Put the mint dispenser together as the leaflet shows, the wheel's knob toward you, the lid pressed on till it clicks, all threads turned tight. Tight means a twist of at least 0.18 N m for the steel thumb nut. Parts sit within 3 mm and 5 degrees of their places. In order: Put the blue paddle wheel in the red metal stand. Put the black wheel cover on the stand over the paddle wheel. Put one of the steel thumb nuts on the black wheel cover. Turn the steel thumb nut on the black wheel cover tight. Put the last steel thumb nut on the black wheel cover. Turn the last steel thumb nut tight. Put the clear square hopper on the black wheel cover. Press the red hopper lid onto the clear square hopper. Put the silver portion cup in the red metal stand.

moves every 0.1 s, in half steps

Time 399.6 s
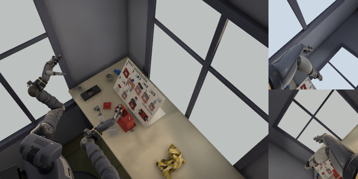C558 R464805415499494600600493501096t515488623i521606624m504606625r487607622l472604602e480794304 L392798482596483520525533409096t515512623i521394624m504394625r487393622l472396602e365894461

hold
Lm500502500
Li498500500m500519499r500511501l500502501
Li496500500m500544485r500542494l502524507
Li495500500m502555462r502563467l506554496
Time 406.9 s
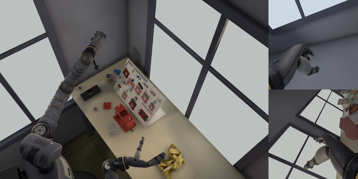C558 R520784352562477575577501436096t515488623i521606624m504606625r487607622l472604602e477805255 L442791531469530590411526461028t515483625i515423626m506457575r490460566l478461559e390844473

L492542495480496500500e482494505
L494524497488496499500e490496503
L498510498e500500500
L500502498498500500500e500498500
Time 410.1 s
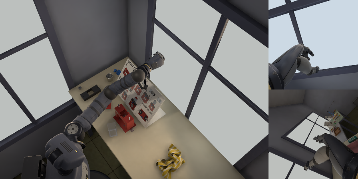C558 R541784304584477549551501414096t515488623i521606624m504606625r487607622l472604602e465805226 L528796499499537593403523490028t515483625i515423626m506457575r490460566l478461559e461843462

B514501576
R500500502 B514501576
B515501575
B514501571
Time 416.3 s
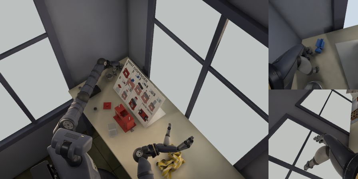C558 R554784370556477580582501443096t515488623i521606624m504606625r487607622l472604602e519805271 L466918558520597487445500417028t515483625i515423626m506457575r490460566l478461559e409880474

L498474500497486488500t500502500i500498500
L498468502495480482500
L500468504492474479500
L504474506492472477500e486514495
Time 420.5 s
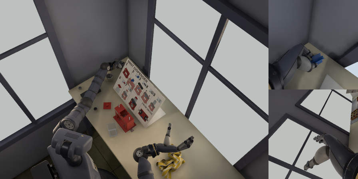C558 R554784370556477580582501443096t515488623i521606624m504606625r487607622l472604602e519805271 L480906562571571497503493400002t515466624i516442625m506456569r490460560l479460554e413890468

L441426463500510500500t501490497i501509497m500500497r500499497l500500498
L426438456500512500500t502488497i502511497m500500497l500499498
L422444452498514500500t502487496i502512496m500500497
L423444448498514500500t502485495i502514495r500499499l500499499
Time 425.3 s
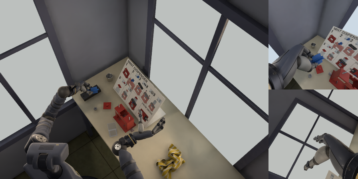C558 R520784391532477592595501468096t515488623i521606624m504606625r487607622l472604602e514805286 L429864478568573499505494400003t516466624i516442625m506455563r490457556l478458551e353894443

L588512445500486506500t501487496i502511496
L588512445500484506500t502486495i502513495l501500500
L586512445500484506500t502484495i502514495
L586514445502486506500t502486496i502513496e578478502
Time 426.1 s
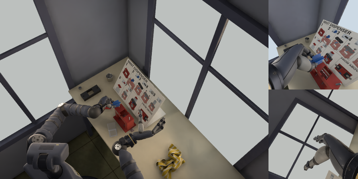C558 R520784391532477592595501468096t515488623i521606624m504606625r487607622l472604602e514805286 L467871455560578516529498404002t516466624i516443625m506455563r490457556l478458551e383875450

L567542456502486504500t502484495i502514494e560440499
L551550466502488504500t502483494i502516493e551474488
L527548482500492502500e529500488
L508538495i503516494
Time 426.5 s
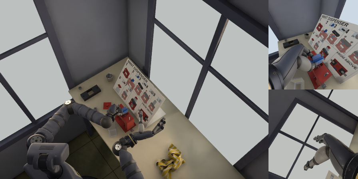C558 R521784391532477592595501468096t515488623i521606624m504606625r487607622l472604602e514805286 L478881448556580524538501408002t516465624i516443625m506455563r490457556l478458550e394868449

L498522500t501486496i502513496
Lt501491498i501508498
Lt501493498i501507498
Ll501500501
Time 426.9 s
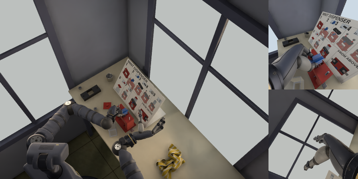C558 R520784391532477592595501468096t515488623i521606624m504606625r487607622l472604602e514805286 L478884448556579523538500408002t515466624i516442625m506455563r490457556l478458550e393869449

L500500500500498500500
L498504502500496500500
L498508502502496500500
L500510500
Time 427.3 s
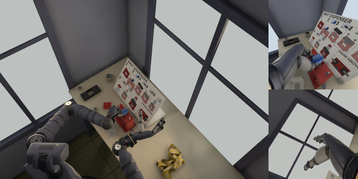C558 R520784391532477592595501468096t515488623i521606624m504606625r487607622l472604602e514805286 L478885448556579525540501408003t515466624i516442625m506455563r490457556l478458551e394870448

L500508500502498500500
L502506502
L504504504
L502506502504500496500
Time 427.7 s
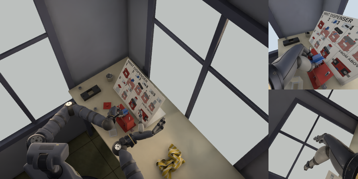C558 R520784391532477592595501468096t515488623i521606624m504606625r487607622l472604602e514805286 L478886449555579526541501409002t515466624i516442625m506455563r490457556l478458551e394871448

L498510498509500489500
L496512496511500485500t502492498e484510503
L496510496511500485500m500500501
L496504496
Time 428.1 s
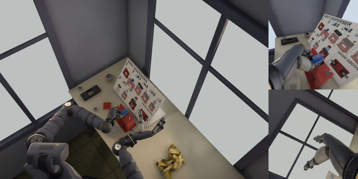C558 R520784391532477592595501468096t515488623i521606624m504606625r487607622l472604602e514805286 L478888448562571531541504409002t515466624i516442625m506455563r490457556l478458551e391873449

hold
L500500500500500498500
hold
L500500500500500500500
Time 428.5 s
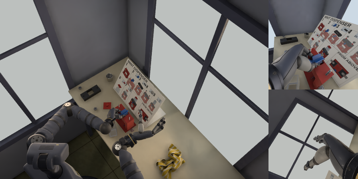C558 R520784391532477592595501468096t515488623i521606624m504606625r487607622l472604602e514805286 L478888448564570532541504409002t516466624i516442625m506455564r490457556l478458551e391873449

Lt501494498i501506498
Lt500498499i500502499
Lt500501500i500499500
Lt500502500i500498500
Lt500503500i499497500
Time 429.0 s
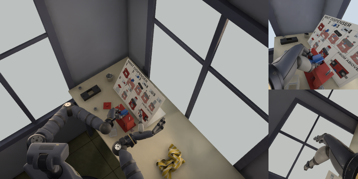C558 R520784391532477592595501468096t515488623i521606624m504606625r487607622l472604602e514805286 L478888448563570532541504409005t515467624i516441625m506455564r490457556l478458551e391873448

Lt500504500i499496500
Lt500511500i499488500m500502503r500500503l500501503
Lt500512500i500487500m500500504r500502506
Lt500510500m500501507r500501503l501503504
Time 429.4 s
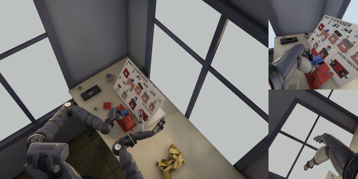C558 R520784391532477592595501468096t515488623i521606624m504606625r487607622l472604602e514805286 L478888448563570532541504409016t515474624i515430625m506456566r490458559l478459553e391873449

Lt500510501i500495500m500500506r500502505l501501504
Lt499510501m500500505r500502504l500501504
Lt499511501m500500503
L502500496t499511501r500500502l500500502
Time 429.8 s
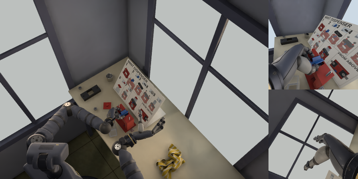C558 R520784391532477592595501468096t515488623i521606624m504606625r487607622l472604602e514805286 L477888448563570532541504409021t516477624i515426625m506456573r490460565l478461558e391873449

Lt499512501
Lt498512501m500500501r500500501
Lt498513501
Lt498513501
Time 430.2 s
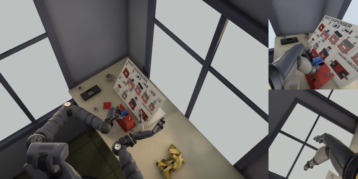C558 R520784391532477592595501468096t515488623i521606624m504606625r487607622l472604602e514805286 L477888449564570532541504409025t516481624i515425625m506456574r490460566l478461559e390873449

Lt498514500
Lt497508500
Lt497504500
Lt497501500
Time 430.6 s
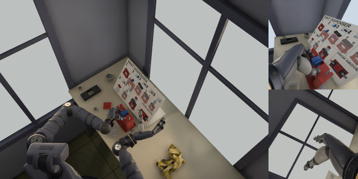C558 R520784391532477592595501468096t515488623i521606624m504606625r487607622l472604602e514805286 L478888448564570532541504409034t516490625i515425625m506456574r490460566l478461559e391873449

Lt497498500
Lt497497500
Lt496495500
Lt496494499
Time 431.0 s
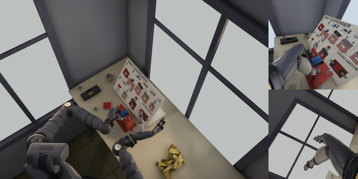C558 R520784391532477592595501468096t515488623i521606624m504606625r487607622l472604602e514805286 L478888448564570532541504409033t516489625i515425625m506456574r490460566l478461559e391873449

Lt496493499
Lt496493499
hold
L494490500t497495500
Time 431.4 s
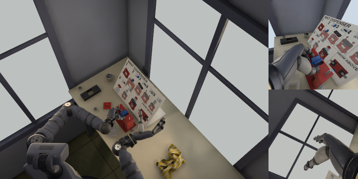C558 R520784391532477592595501468096t515488623i521606624m504606625r487607622l472604602e514805286 L478888448564570532541504409027t515483624i515425625m506456574r490460566l478461559e391873449

L486470495t497497500
L475442492t501499500e496432522
L463422493t502503500i500498500e485376535
L447438512498498504500t502504500i500497500e461392533
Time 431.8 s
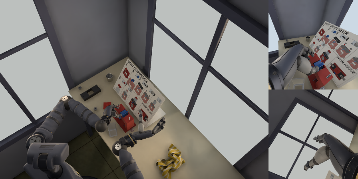C558 R520784391532477592595501468096t515488623i521606624m504606625r487607622l472604602e514805286 L471875447564570532541504409027t514482624i515424625m506456574r490460566l478461559e389859453

L433474538495494506500t501502500i500498500e436454525
L428500556493494507500t501505500i500495500e419492521
L429510566493494507500t501502500i500498500e413498517
L429514566493492509500t500506500i500494500e413500513
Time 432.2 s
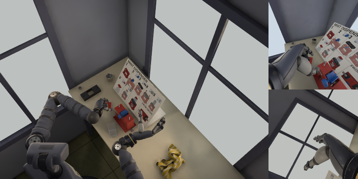C558 R520785391532477592595501468096t515488623i521606624m504606625r487607622l472604602e514805286 L455875459558575531545502411032t515486624i515420625m506456574r490460566l478461559e373853458

L431512562495492508500t500501500i500499500e418500507
L431512560495494506500t500507500i500494500e418498501
L431512562495494506500t500501500i500499500e419496497
L429512564495492506500t500508500i500493500e423494492
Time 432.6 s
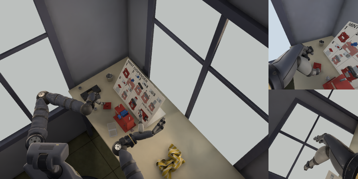C558 R520784391532477592595501468096t515488623i521606624m504606625r487607622l472604602e514805286 L442877471553579531549501413039t515490624i515416625m506456574r490460566l478461559e354853458

L431514566495492506500t500501500i500499500
L431516564495492508500t500508500i500492500
L431516562495492508500t500501500i500499500
L433518560495492506500t500508500i500492500
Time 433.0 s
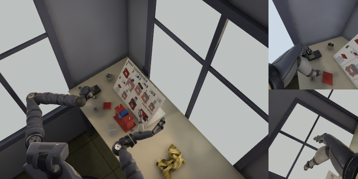C558 R520784391532477592595501468096t515488623i521606624m504606625r487607622l472604602e514804286 L427881485547583530554500416048t515496624i515410625m506456574r490460566l478461559e339852455

L433520562495492506500t500502500i500498500
L435526560495492508500t500508500i500492500
L439536557497492508500t500502500i500498500
L450552546497492506500t500507500i500494500
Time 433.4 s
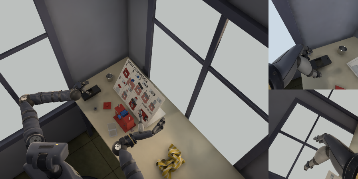C558 R520784391532477592595501468096t515488623i521606624m504606625r487607622l472604602e514804286 L411889499540587530560500420058t515502624i515404626m506456574r490460566l478461559e328852452

L464566531496494504500t500503500i500498500
L479562518498496504500t500504500i500496500e496504498
L493548507e504504502
L500526500500498502500
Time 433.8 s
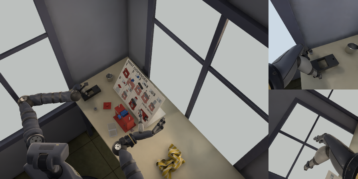C558 R520785391532477592595501468096t515488623i521606624m504606625r487607622l472604602e514805286 L407900503537588529562500421064t515507624i515399625m506456574r490460566l478461559e326854451

L502510498
hold
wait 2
Li501498500m500500502
Lt500502499i503496499m499498515
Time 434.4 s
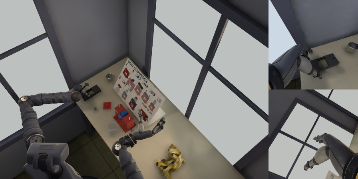C558 R520784391532477592595501468096t515488623i521606624m504606625r487607622l472604602e514805286 L407901502536588529562500422064t515507624i515401626m506456575r490460566l478461559e327854451

Lt500503499i506495499m498485536
Lt500505499i507495499m499453546
Li506497499m501442533
Li503499500m502459514
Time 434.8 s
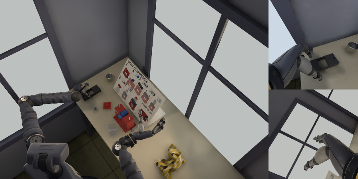C558 R520784391532477592595501468096t515488623i521606624m504606625r487607622l472604602e514805286 L407901502536588529562500422085t515511623i522395624m504428621r490460566l478461559e327854451

Lm501478501
hold
Lm500495499
hold
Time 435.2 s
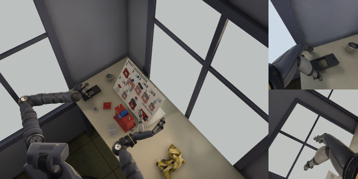C558 R520784391532477592595501468096t515488623i521606624m504606625r487607622l472604602e514805286 L407901502536588529562500422096t515512623i524395624m506394626r490460566l478461559e327854451

L502506502t500498501i500502501m500502500
L506516505m500503500
L509522507t500496501i500504501m500505500
L511522509i500502501m500501500
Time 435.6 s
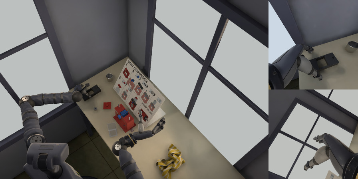C558 R520784391532477592595501468096t515488623i521606624m504606625r487607622l472604602e514805286 L408904503536588529562500421096t515510624i524398625m506397626r490460566l478461559e328856451

L511522509t501492502i500505501m500504500r500500499l501500499
L511522507t501497501i500501500m501500500r500500501l501500501
L509522507t500495501i500502500m500503500r500500499l501500500
L511524509500502498500t500501499m500503500r500500501l500500501
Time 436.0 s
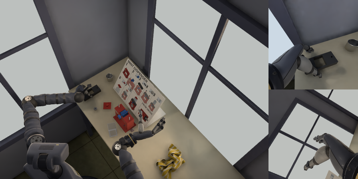C558 R520784391532477592595501468096t515488623i521606624m504606625r487607622l472604602e514805286 L410909505536588529562500421089t515504625i524401626m507399626r490460566l479461559e331858452

L511526509t500499499i500503500m500504500
L511526509t500499499i500503500m500505500
L511524509t500497500m500504500
L511522507i500499500m500501500
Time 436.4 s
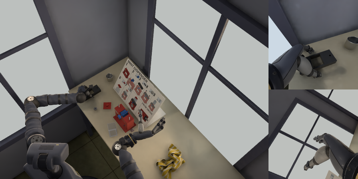C558 R520784391532477592595501468096t515488623i521606624m504606625r487607622l472604602e514805286 L413915507537588529561500421083t515502624i523404626m506405625r490460566l479461560e334860453

L506516505t500493501i500502500m500503500r500500498l500500499
L502508502t500499500i500501500m500501500r500500499l501500500
Lt500497500m500502500l500500499
Lt500491500i500503500m500505499r500499498l500500498
